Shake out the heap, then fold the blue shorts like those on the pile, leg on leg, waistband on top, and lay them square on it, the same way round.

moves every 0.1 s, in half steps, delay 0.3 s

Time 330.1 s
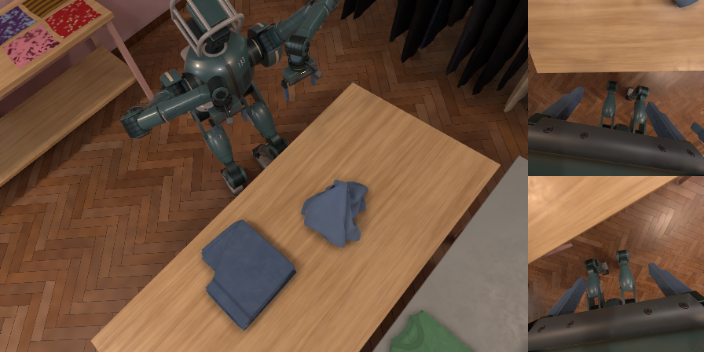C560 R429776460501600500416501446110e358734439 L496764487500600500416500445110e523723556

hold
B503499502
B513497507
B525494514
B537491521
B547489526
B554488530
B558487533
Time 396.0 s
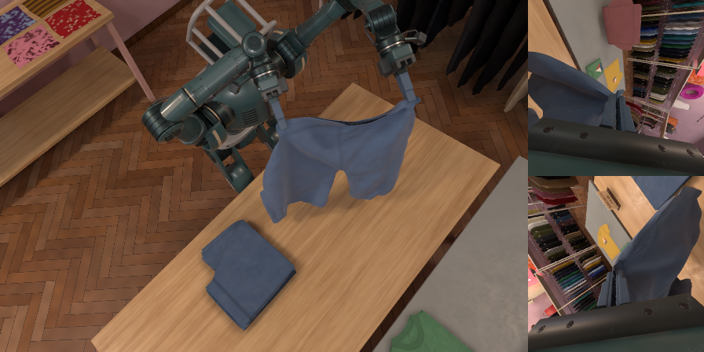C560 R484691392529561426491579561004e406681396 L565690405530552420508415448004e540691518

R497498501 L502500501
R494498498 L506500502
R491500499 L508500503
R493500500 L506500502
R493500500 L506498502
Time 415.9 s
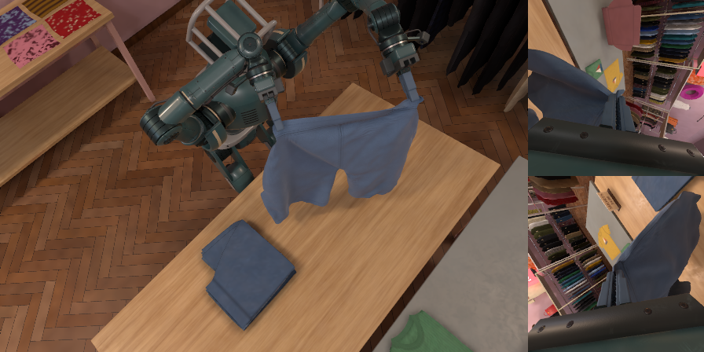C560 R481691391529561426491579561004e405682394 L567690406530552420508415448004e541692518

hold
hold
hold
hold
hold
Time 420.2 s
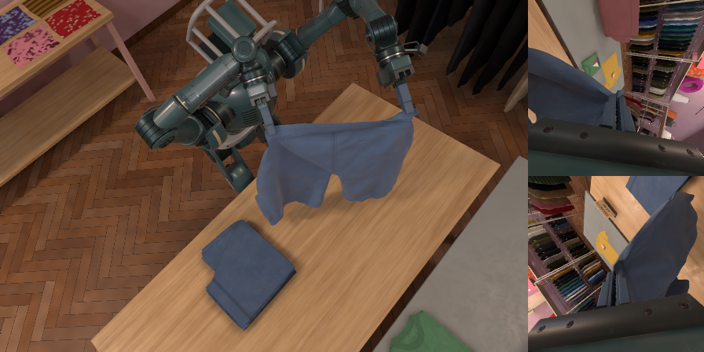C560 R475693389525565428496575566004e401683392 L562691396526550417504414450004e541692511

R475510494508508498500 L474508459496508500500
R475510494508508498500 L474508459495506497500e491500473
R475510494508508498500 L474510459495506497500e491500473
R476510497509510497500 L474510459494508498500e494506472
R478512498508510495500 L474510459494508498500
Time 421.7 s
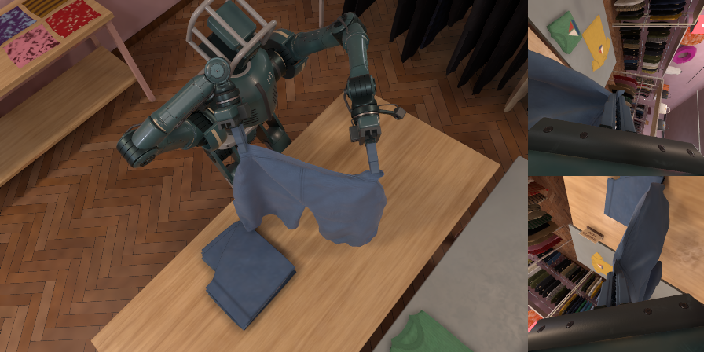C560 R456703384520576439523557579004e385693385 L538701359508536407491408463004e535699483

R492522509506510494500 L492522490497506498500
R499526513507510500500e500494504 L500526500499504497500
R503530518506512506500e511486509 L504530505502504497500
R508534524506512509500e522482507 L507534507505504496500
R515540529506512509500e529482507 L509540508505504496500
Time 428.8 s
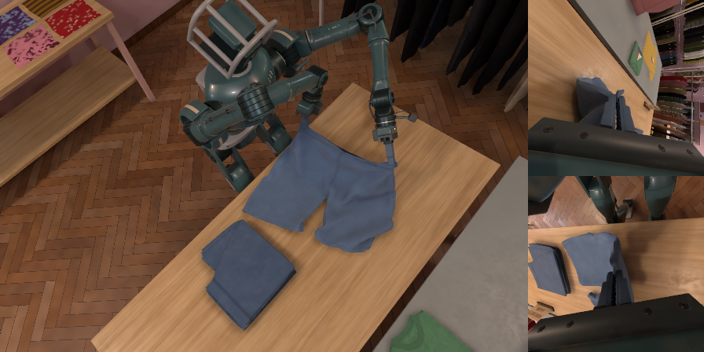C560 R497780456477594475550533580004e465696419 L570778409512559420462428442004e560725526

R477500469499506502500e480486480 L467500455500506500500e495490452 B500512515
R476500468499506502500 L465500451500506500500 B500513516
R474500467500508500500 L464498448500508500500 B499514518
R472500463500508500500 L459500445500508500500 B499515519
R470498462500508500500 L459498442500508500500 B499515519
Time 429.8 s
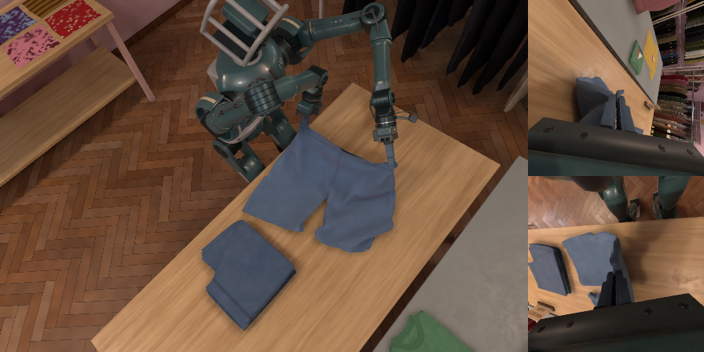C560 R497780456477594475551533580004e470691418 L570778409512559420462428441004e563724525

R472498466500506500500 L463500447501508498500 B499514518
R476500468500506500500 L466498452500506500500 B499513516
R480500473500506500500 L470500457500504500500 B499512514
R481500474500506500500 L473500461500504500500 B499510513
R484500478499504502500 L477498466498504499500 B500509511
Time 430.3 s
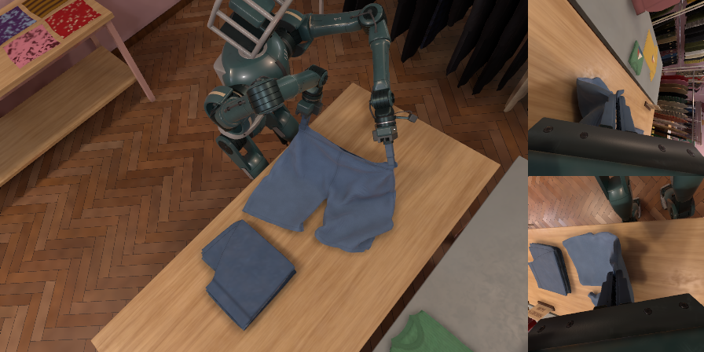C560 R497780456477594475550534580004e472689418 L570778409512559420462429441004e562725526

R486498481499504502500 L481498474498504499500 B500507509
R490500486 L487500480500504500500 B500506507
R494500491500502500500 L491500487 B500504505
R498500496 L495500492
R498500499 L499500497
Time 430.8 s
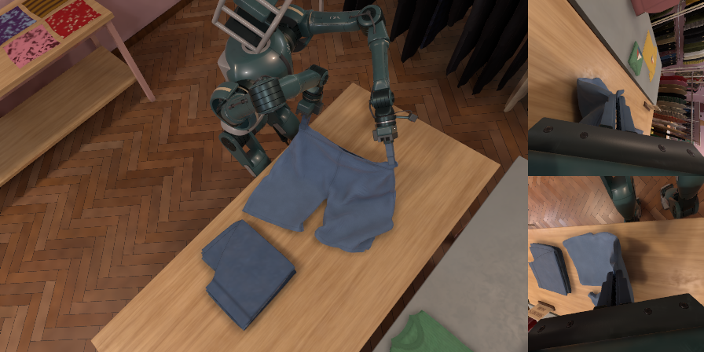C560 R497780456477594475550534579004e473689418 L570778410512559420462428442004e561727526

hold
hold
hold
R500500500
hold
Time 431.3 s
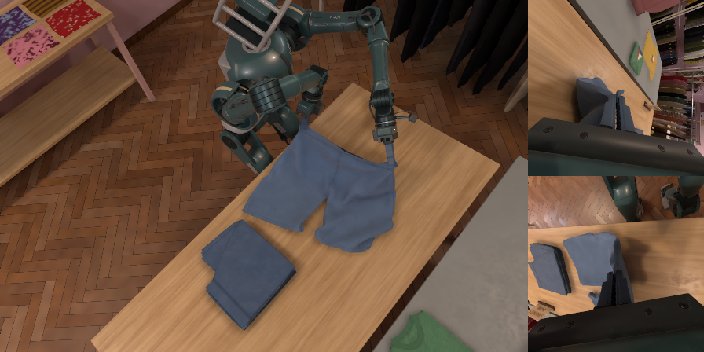C560 R497780456477594474550534579004e473689418 L570778409512559420462428441004e561728526

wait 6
R504504505 L502504504
R507512512499500502500 L505510510
R511518519 L510518518502502501500
R515524524499502502500 L515524521
R519528529498502503500 L519530526502502501500
R522532533498502503500 L520534532502504501500
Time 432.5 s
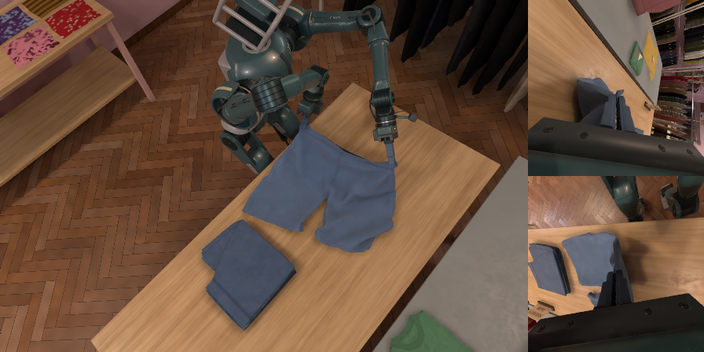C560 R498781457476594474550535579004e475690419 L571779411512559420462428441004e561728528

R523534534498502503500 L520534532502504501500
R522536533 L518534531503502499500
R522536533497502501500 L519536529504502500500
R522536533496502502500 L521536530503504502500
R522536533 L523536531502504501500
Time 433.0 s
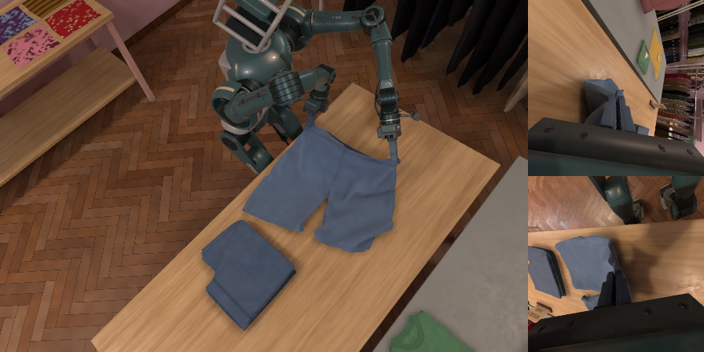C560 R503789465473592473550538578004e488694428 L576787418509560421462429441004e565734534

R520536532498502503500 L523536531503502499500
R520534532 L521534530503502499500
R522536533499500502500e534540529 L520536532503504502500
R522536533498500503500e536554518 L522538533504504500500
R520536532e533560512 L521538530507504500500
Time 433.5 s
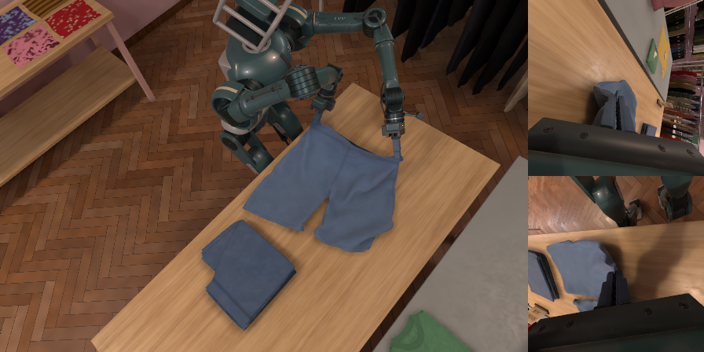C560 R509800474470591471551541576004e499702439 L581797427506563422461430440004e568742541

R520538532501502503500e530560509 L519538529507504500500
R520538532501502503500e528564511 L521538530506504502500
R520538532499500502500e525564513 L523538531508504503500
R520538532499502502500e521562516 L523538531509504501500
R520538532501502503500e518564516 L521538530507504500500
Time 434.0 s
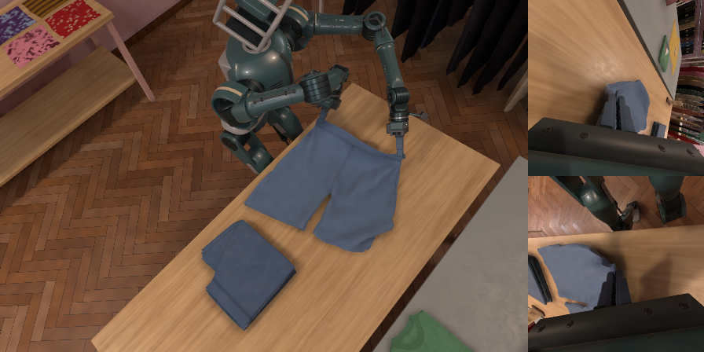C560 R515810483467589470550544575004e508717445 L587808436503566425459433439004e569751547

R518538531500500504500e514564519 L521540530507504500500
R518536528e511566516 L519536529506504502500
R515530524499500502500e506554513 L515530524506504502500
R511522516e504542512 L512522518504502500500
R507516512e502526508 L510514511503502499500
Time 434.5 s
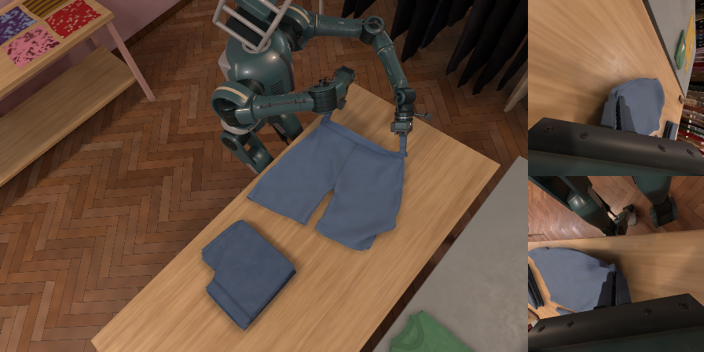C560 R521821492464588469549546574004e514735450 L593819444498571430457436436004e568758550

R503508507500502500500e501516503 L506508506503500499500
hold
hold
L500500500
hold
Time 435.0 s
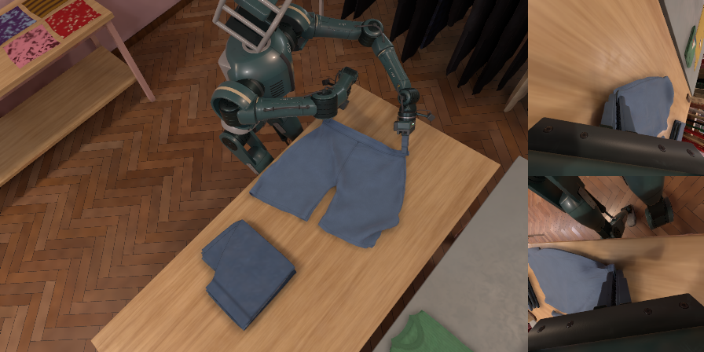C560 R524826496463587469549547573004e515746453 L596824449496574433456438435004e568762551

hold
L500500500
hold
hold
R500500500500500500518 L500500500500500500518
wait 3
R500500500500500500506 L500500500500500500506
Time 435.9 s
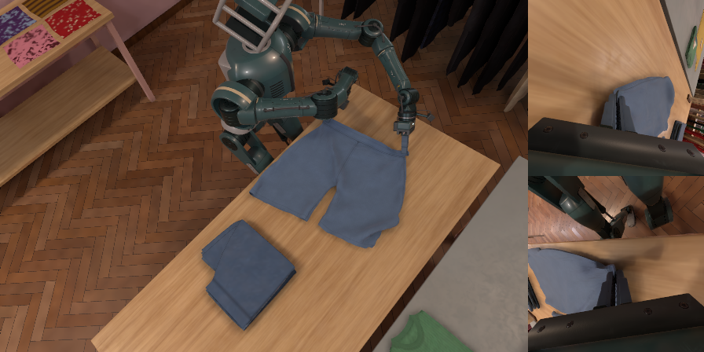C560 R523826496463587469549547573009e515746452 L595824449496574433456438435009e568761551

R502498501 L500498500
R503496502500500500505e500508496 L501496503500500500505
R506488506e498512492 L501490513
R509478508e501514498 L501482520
R514466511e501502506 L500470529
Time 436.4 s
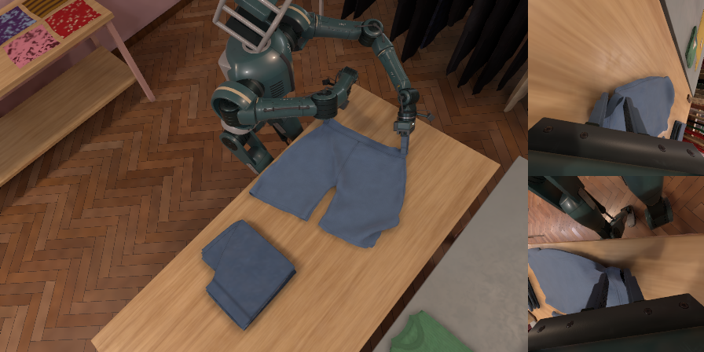C560 R524826496463587469549547573028e515745452 L595824449496574433456438435028e568761551

R519456512500500500517e501488506 L502464534503500499511
R513450509502500497500 L503460525508498498500
R506452499505500492500 L499466513518496497500
R500454488508502488500 L500466504525494495500
R499456480506502487500 L501468503528494494500
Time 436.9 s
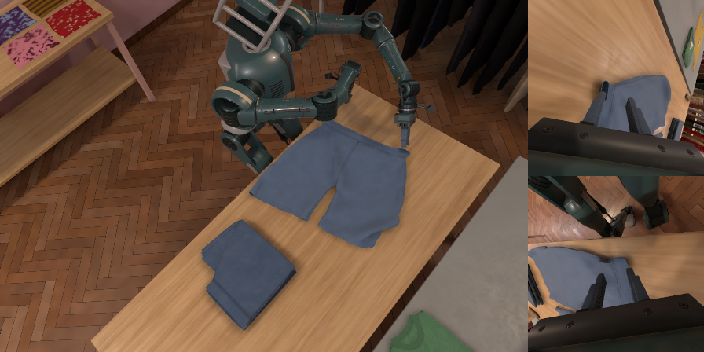C560 R527818499463587469549547573041e515746452 L596818455497574433456439434042e569756558

R497460475506502487500 L500472504528492494500
R498462470508500488500 L501474506528492494500
R498464463508500488500 L500474504528492494500
R498464458508502488500 L500474504528492494500
R497464457506502490500 L500476504529492492500
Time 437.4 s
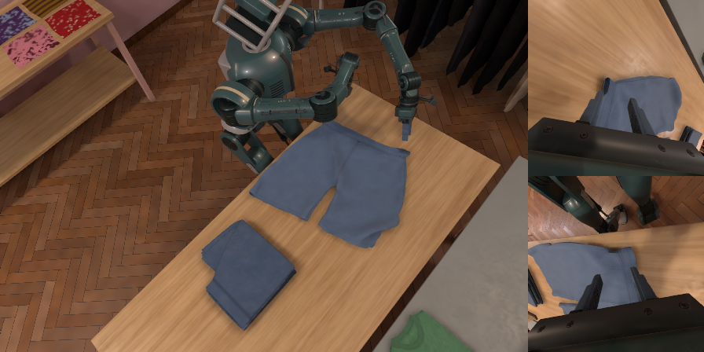C560 R527806495472593475555537575050e513736443 L596808457504587451458457420044e569743553

R496466455506502490500 L498476503528492494500
R497466453506502487500 L497476505529492495500
R500464452506502487500 L497476505529492495506
R499464454506502490500 L496476502521490497500
R499462454507502493500 L494476501513486501500
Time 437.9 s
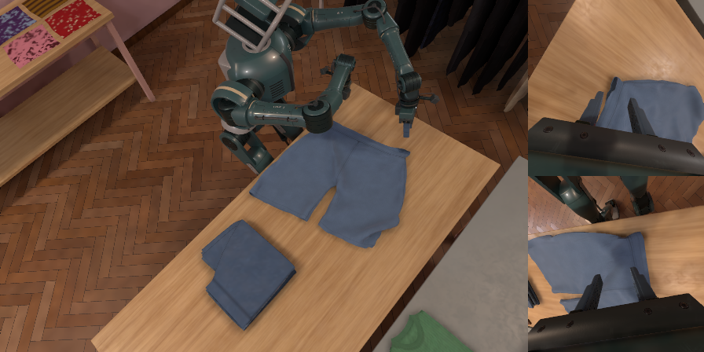C560 R526796484483597482559525577050e507728426 L596801459513596476463483409044e567732542

R499462450506502494500 L492476502508480505500
R501462446505504496500 L488476500503478507500e490482486
R501462443507504497500 L487474499500478507500
R500462441507504497500 L486474500500476507500
R502462437505504496500 L483476501502476508500
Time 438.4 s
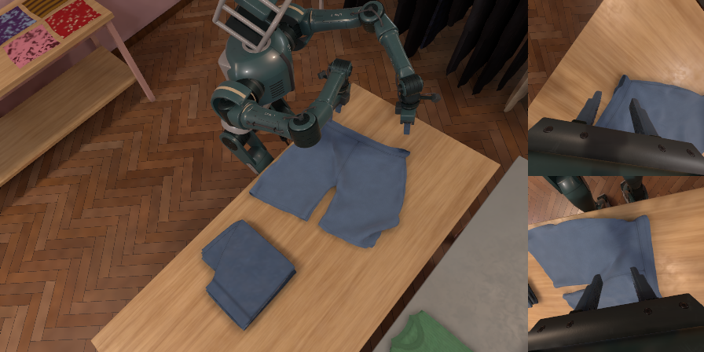C560 R526785470492599488563514577050e496723411 L594794460514599496476500403050e563727532

R503462436505504496500 L480478501502476508500
R506462432506504494500 L478478500500476507500
R505462429506504494500 L477478499499478509500
R506466432505504496500 L478480500500480507500
R506470439504504498500 L482484503500482507500
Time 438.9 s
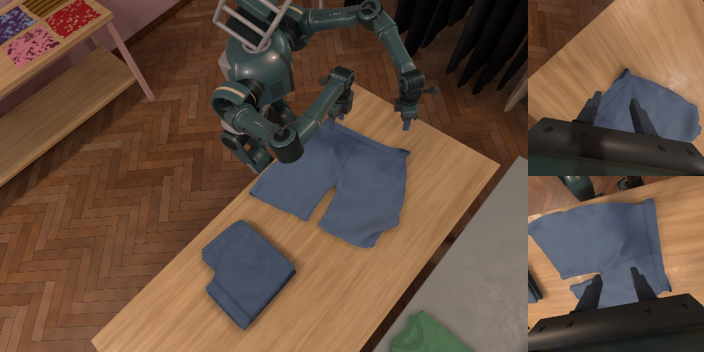C560 R526774453496600495566507575050e482721398 L590787460508600499498499400050e561723531

R504478453504502498500 L484490502501486506500
R503484466 L490492501501490503500
R502492482500502500500 L494494498501494503500
hold
R500500500500500500500
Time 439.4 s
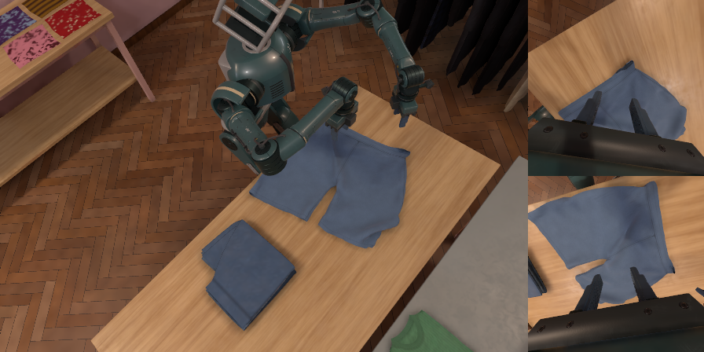C560 R527766436500600500569500573050e470722390 L584782460501600500517500401050e560721531

hold
R500500500500500500494 L500502500500500500494
R503504492500504500500 L502504501500498500500
R506506483499510497500 L503506499498494499500
R511510469499516497500 L504508498498490499500
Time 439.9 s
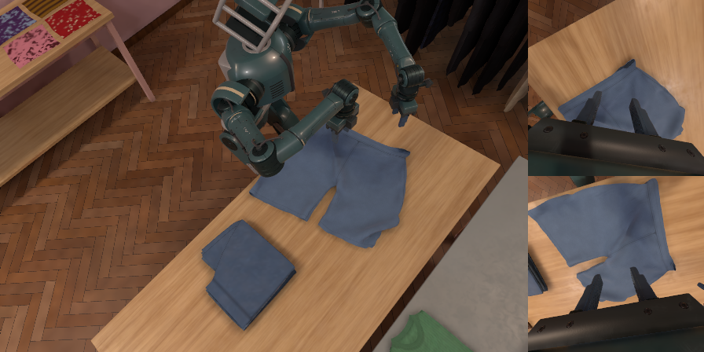C560 R528764434500600500569500572050e469722389 L583782460500600500519500402050e560721531

R513514458501522498500 L505512496498486499500
R516520449500528496500 L506518494498484499500
R517522440500532496500 L506520494498480499500
R518522438500534496500 L508520495498480499500
R519520436499534494500 L509520494498480499500
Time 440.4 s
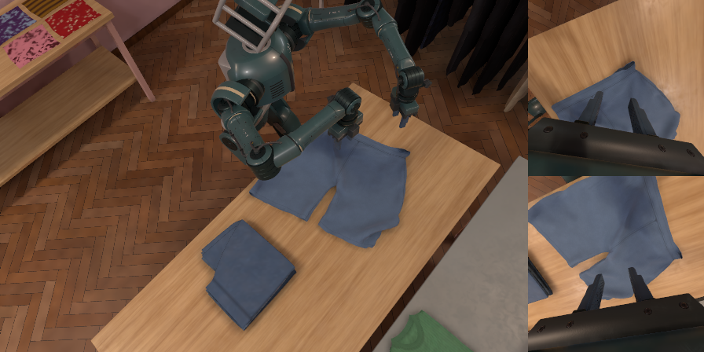C560 R530767426502600501579498562044e467724387 L584784459501600499528499404044e561721531

R519522436499534494500e485506493 L509520494498478499500
R519522436502534494500 L508518495498478499500
R519520436502534494500 L508520495498480499500
R519522436500534496500 L506520494498480499500
R519522436498534496500 L507520493498480499500
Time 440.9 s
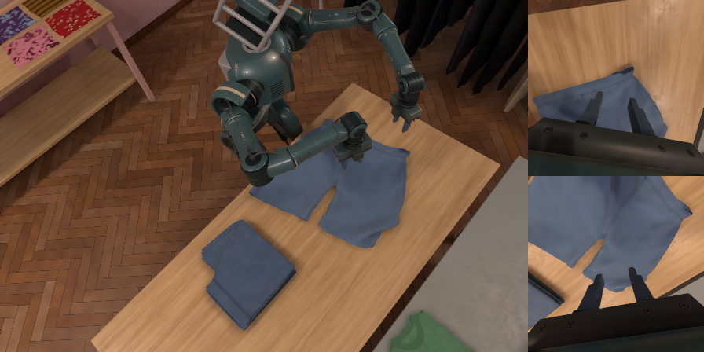C560 R535773408507600500594494533044e462728385 L586790458502600498547497412044e561724529

R518522438499534494500 L509518494497480498500
R519520436499534494500 L508520495498480499500
R519522436500534496500 L508520495498478499500
R519522436500534496500 L506520494498478499500
R519522436499534494500 L508518495498480499500
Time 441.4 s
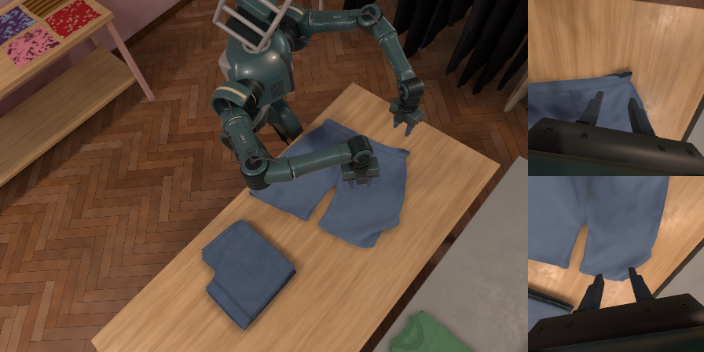C560 R541779391511599497599489500044e461731383 L589795456504600496563495423044e561727528

R518522438499534494500 L508518495498480499500
R518520438499534494500 L508520495497480498500
R518518443500530496500 L506520494498482499500
R516516449500526496500 L506516494498484499500e495502490
R513512461500520496500 L505510496498486499500
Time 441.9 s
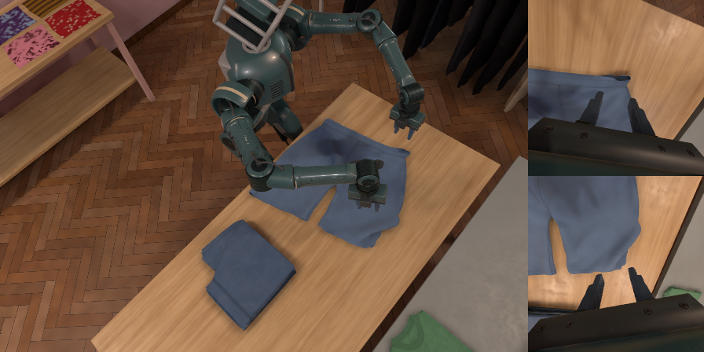C560 R546785373514599494593485467044e464734384 L591801455506600496578493437044e561729526

R506510473499516497500 L504506498498490499500
R504504486 L501504498
hold
hold
hold
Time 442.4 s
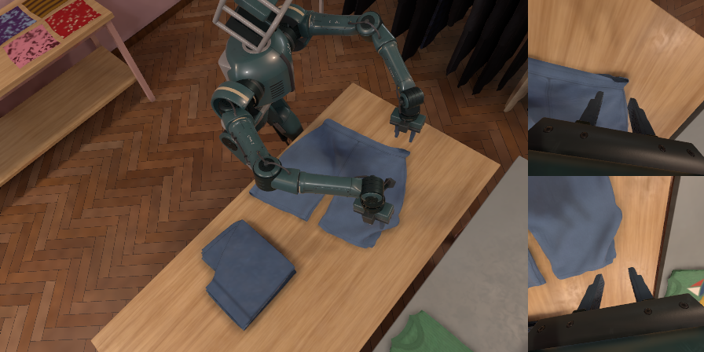C560 R549789362515598491584483449044e468737385 L592804453508600495585491448044e560731524

R498510499502500501503 L503506499502500501500
R499524497502500504500 L504514498
R501540498503500507500 L503524495501498503500
R499550497503498507500 L506530494502498504500
R498560496505498508500 L507536493502498504500
R498568496505498510500 L506540490502498504500
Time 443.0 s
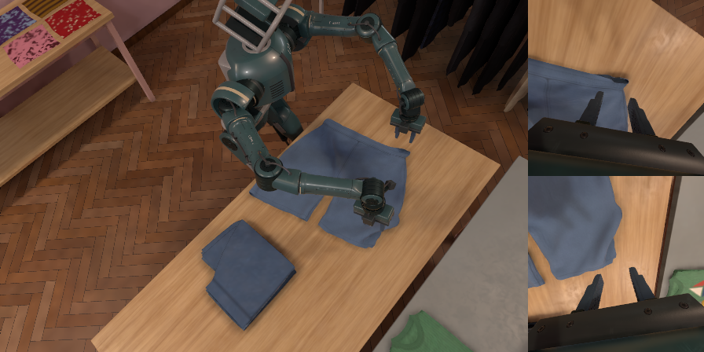C560 R549791361514599492584484449047e469738386 L592806453507600496585492448044e560732523

R498572496505498510500 L509542489504498505500
R499570497505498510500 L509542489504498505500
R498564496506498509500 L505538492502498504500
R499554497505498508500 L507532493502498504500
R499540497501500506500 L506522494
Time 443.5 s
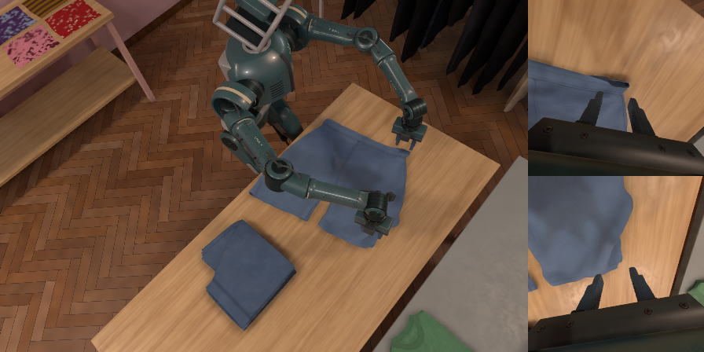C560 R549809360506600497586494450047e476747389 L594816451503600498586497449044e558742516

R499528497502500504500 L502516497
R498514499 L503508499
L503502499500498500500
hold
hold
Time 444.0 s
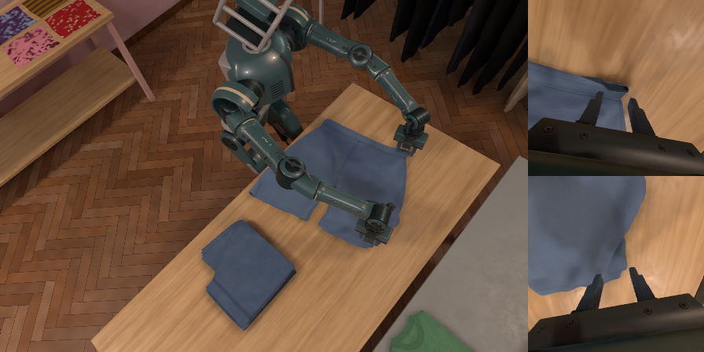C560 R549822359499600501587501451047e485755395 L596823449500600500587500451044e553752509

R503506499 L498506499
R502512501 L497512498
R502516501 L497514498
R498516499499500502500 L498512499
R499516502 L499512497501502498500
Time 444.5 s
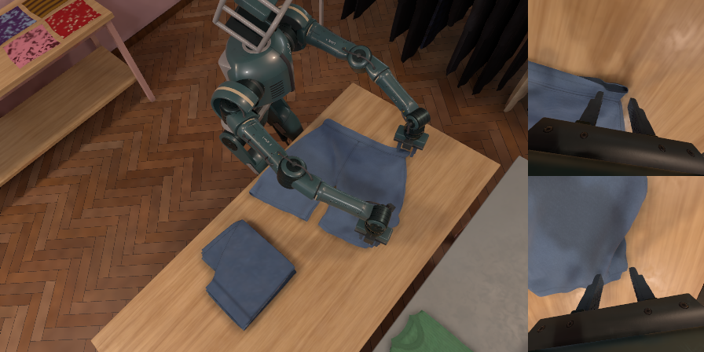C560 R549823359499600501587502451047e485755395 L596824449500600500587500451044e552753508

R500514500 L499512497
R500508500498498499500 L497508498500500500500
hold
R500498500500500500500 L500500500
hold
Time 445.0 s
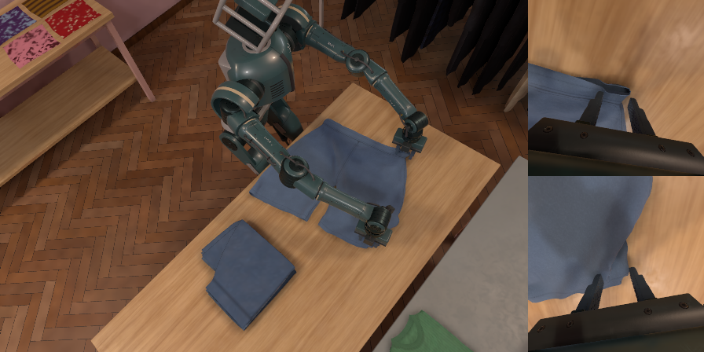C560 R549828359498600501587502451047e487758397 L595828449500600501587500450044e550756506

hold
R500502500
R500504500 L500502500
R500504500 L500504500
R500504500 L500506500
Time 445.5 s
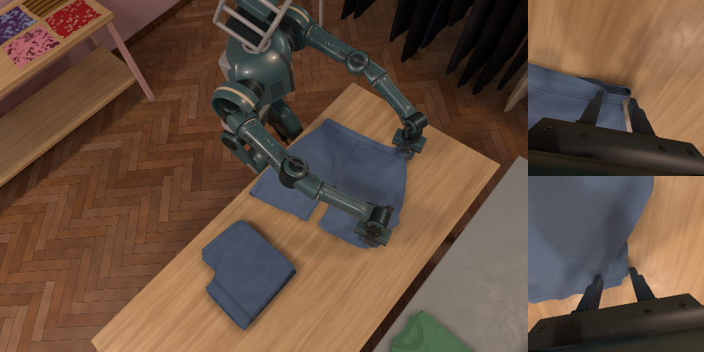C560 R549828360498600500587502451047e486758396 L595828448500600500587500451044e550756506

R500506500 L500506500
R500506500 L500506500
R500506500
R500506500 L500504500
R500506500500500500494 L500506500500500500495
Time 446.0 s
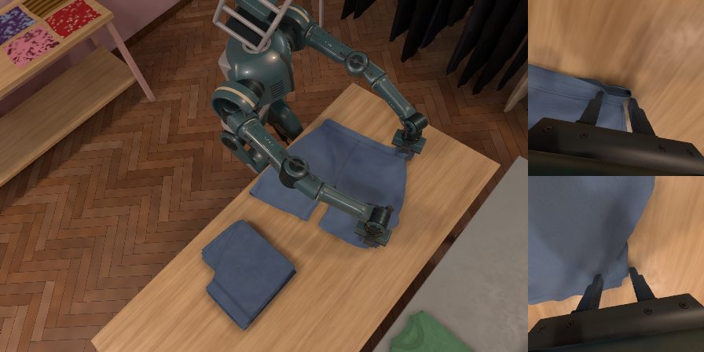C560 R549829359498600500587502451047e487758397 L595829448500600500587500451044e549757506

L500508500
R500504500
R501506498 L501506498500500500497
L501506498500500500490
R500506500
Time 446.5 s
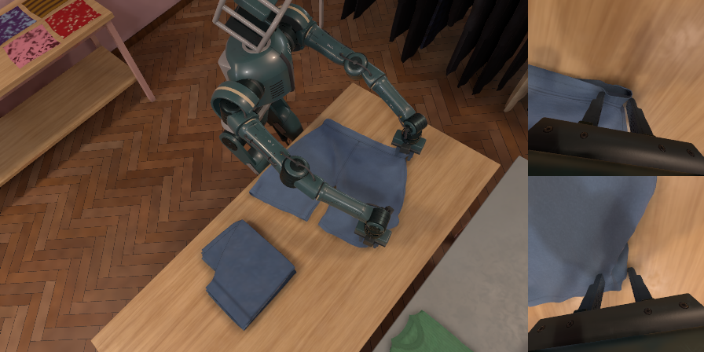C560 R549830360498600500587502451041e487759397 L595830449500600500587500451039e549758505

L503506499500500500509
R501506498
hold
hold
R501506498500500500496 L500506500500500500496
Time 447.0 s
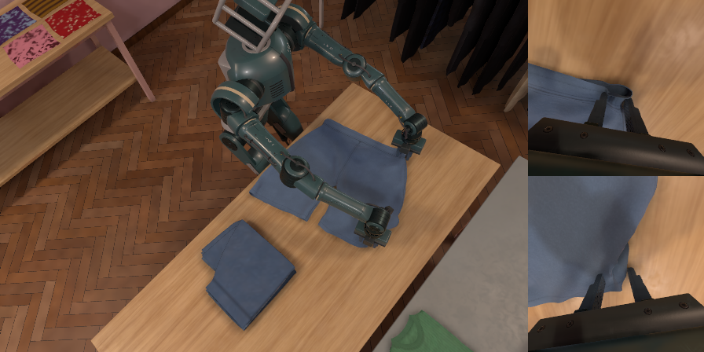C560 R549830360498600501587502451041e487759397 L595830448500600500587500451030e547759504

hold
L500506500
hold
R501506498498500499495 L501506498500500500495
hold
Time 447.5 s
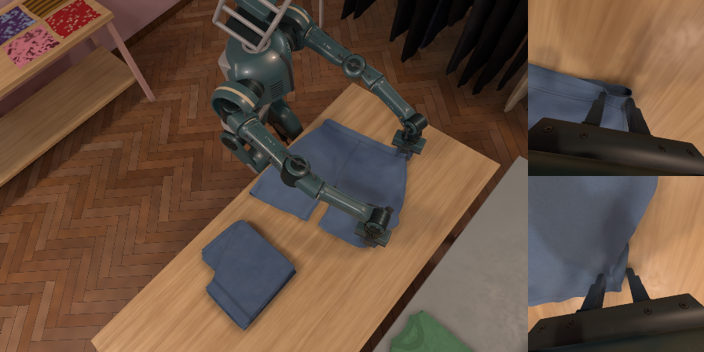C560 R549830360498600501587502451037e488759398 L595830449500600500587500451035e547759504

R501508498
hold
R501506498500500500495 L501508498501500498496
hold
hold
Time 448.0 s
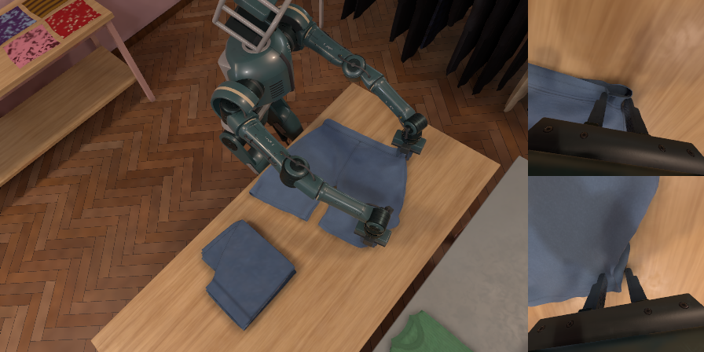C560 R549830360498600500587502451032e487759398 L595830449500600500587501451030e547760504

L503506499
R501508498498500499495 L503506499498500499495
hold
R502506497500500500495 L503508499500500500495
hold
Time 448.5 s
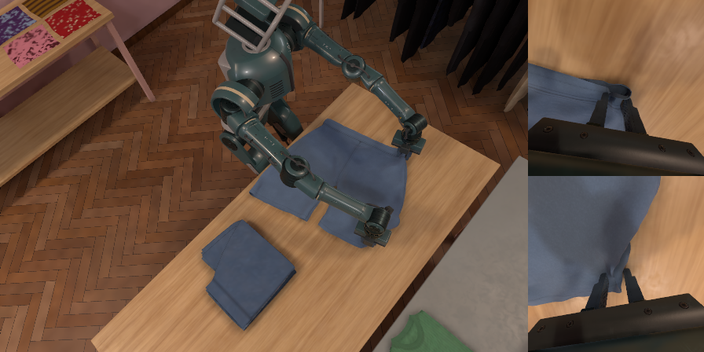C560 R549830360498600501587502451024e487759398 L595830448500600501587500451022e547760503

R501508498500500500495 L500506500500500500495
hold
R501506498498502499495 L503506499500500500497
hold
R500508500500500500500 L500506500500500500497
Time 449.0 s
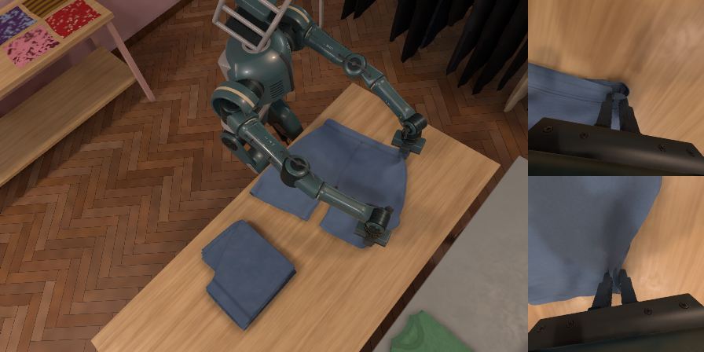C560 R549830360498600501587502452014e488759398 L595830449500600501587500451013e548759504

hold
R500506500500500500497
hold
hold
hold
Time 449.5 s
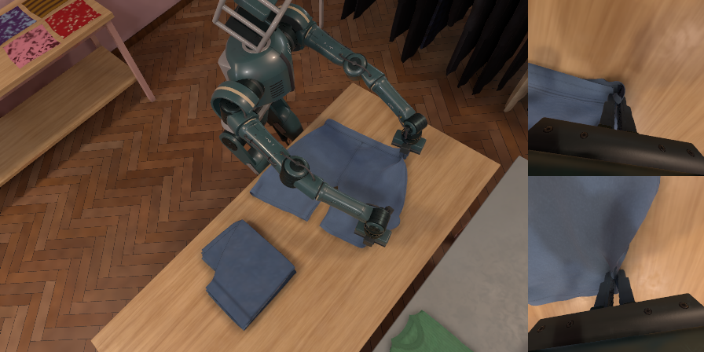C560 R549830360499600500587501451006e487759397 L595830448500600500587500451007e548759505

R500508500
R500508500499500502490
hold
R498506499 L500508500
hold
L500506500
hold
